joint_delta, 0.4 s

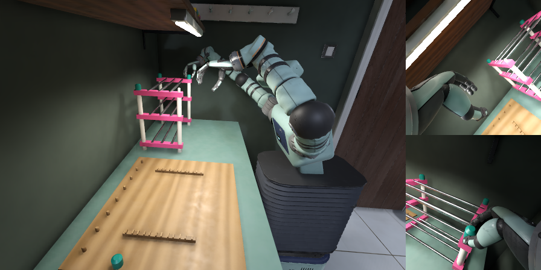R joints 127 85 -70 57 144 -91 44, 663 -376 333, 8 51 -85, 100 -1 8, 21, tips 12 25 105, 17 58 108, 3 59 107. L joints 148 84 -71 111 113 -96 84, 539 171 385, 42 -7 -91, -89 16 -42, 40, tips 13 -11 105, 17 -64 105, 4 -65 106. Torso joints 74. Base. Camera 526 873 512, 3 -90 -42, -100 -5 4

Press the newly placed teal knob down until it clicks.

R499500500499500499499508t499492499i500502500m500502500 L500499500499500500500501t500501500i500499501m500500500 B500500500
